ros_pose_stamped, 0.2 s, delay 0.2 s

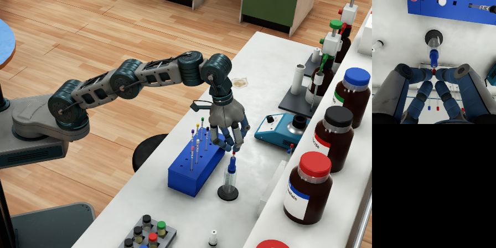R 631 -448 216, 22 -17 -96, 97 14 20, 14, tips 0 -17 157, 16 0 157, 0 16 157, -16 0 157. Camera 99 -1512 1253, 26 73 -63, 95 -30 4
pose: {position: {x: 0.6309, y: -0.4479, z: 0.2161}, orientation: {x: 0.657, y: 0.741, z: 0.009, w: 0.140}}
gripper: {position: 0.0136}
thumb: {thumb_x: 0.0000, thumb_y: -0.0166, thumb_z: 0.1569}
index: {index_x: 0.0163, index_y: 0.0000, index_z: 0.1572}
middle: {middle_x: 0.0000, middle_y: 0.0160, middle_z: 0.1572}
ring: {ring_x: -0.0165, ring_y: 0.0000, ring_z: 0.1572}

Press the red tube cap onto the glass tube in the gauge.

pose: {position: {x: 0.6309, y: -0.4480, z: 0.2159}, orientation: {x: 0.657, y: 0.741, z: 0.009, w: 0.140}}
gripper: {position: 0.0058}
thumb: {thumb_x: 0.0000, thumb_y: -0.0126, thumb_z: 0.1569}
index: {index_x: 0.0123, index_y: 0.0000, index_z: 0.1572}
middle: {middle_x: 0.0000, middle_y: 0.0120, middle_z: 0.1572}
ring: {ring_x: -0.0115, ring_y: 0.0000, ring_z: 0.1572}
